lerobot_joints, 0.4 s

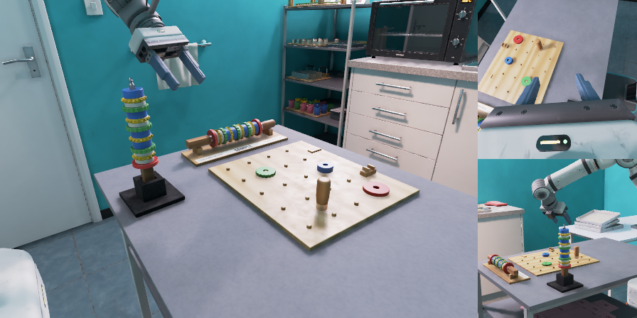R joints -46 28 89 -39 88 -53, 508 260 278, 23 -66 -71, -94 -33 0, 67. Torso joints 443. Base. Camera 227 -328 389, 51 75 -42, 81 -58 -4
{"j1.pos": -45.8, "j2.pos": 27.9, "j3.pos": 88.7, "j4.pos": -38.9, "j5.pos": 87.7, "j6.pos": -53.2, "grip.pos": 60, "t1.pos": 443.2, "forward.pos": 0.0, "left.pos": 0.0, "turn_left.pos": 0.0}

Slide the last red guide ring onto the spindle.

{"j1.pos": -36.5, "j2.pos": 32.6, "j3.pos": 87.3, "j4.pos": -43.2, "j5.pos": 79.6, "j6.pos": -57.6, "grip.pos": 61, "t1.pos": 443.2, "forward.pos": 0.2, "left.pos": 0.0, "turn_left.pos": 0.0}
